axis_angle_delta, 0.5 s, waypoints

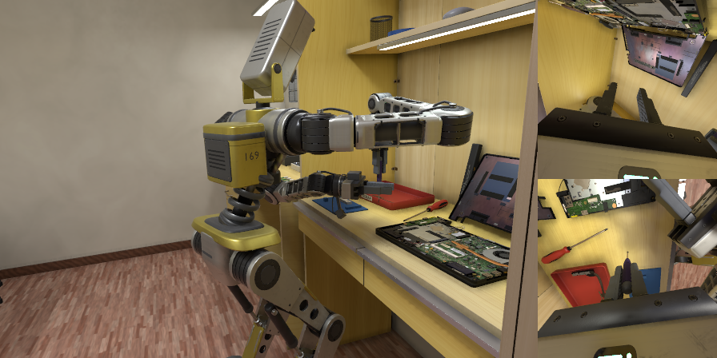R 361 -172 165, 1 1 -100, -97 25 -1, 13. L 260 -274 140, 46 -89 0, 89 46 0, 36. Base. Camera -572 -837 399, 58 78 -22, 80 -60 -5

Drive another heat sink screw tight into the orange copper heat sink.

right position: -4.1 -14.1 -0.1; rotation: -0.02 0.01 1.00 41.2; gripper: 0.0
left position: 0.0 0.0 0.0; rotation: -0.20 0.24 0.95 0.1
